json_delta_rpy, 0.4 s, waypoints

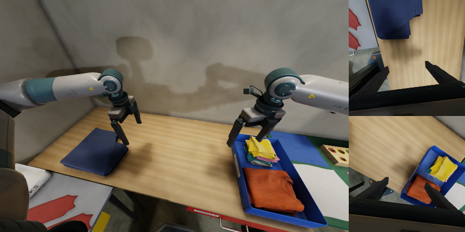R 488 -230 272, 0 0 -100, 34 -94 0, 128. L 487 280 242, 0 -5 -100, 100 -3 0, 128. Base. Camera 139 14 674, 75 12 -65, 16 -99 0

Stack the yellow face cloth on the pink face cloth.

{"done": true}
